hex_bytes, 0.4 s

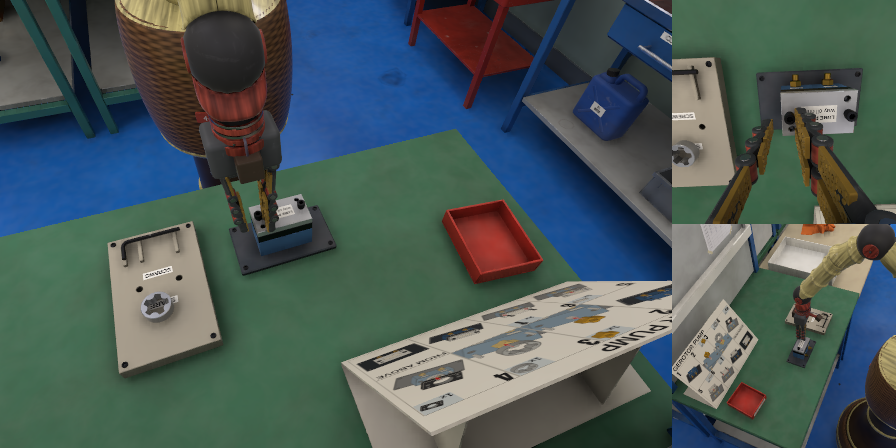R -99 519 399, 1 100 0, 93 -1 37, 27. Base. Camera 619, 4 80 60, 100 -5 0

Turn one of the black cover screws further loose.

98082A7F9800800800CE2800800800
